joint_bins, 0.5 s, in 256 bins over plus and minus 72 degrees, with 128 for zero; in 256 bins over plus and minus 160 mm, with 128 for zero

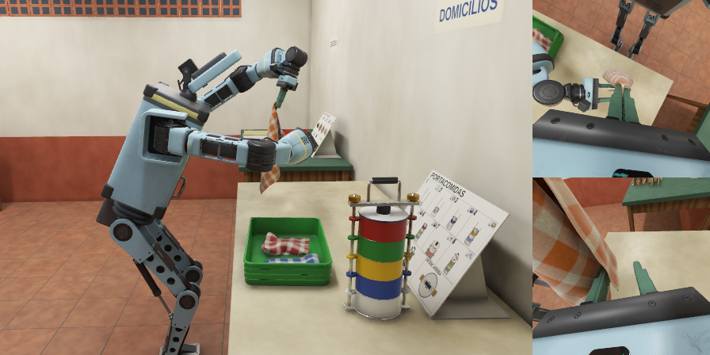R joints 108 26 -85 82 137 -59 -69, 512 35 193, -28 82 -50, 95 31 -1, 42. L joints 151 5 -101 53 143 -115 -114, 479 38 430, -36 -7 -93, -18 98 0, 2. Torso joints 412. Base. Camera 264 -1730 580, 9 96 -25, 100 -9 0

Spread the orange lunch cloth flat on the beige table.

128 127 128 128 127 129 128 98 128 128 128 128 128 128 128 0 128 128 128 128
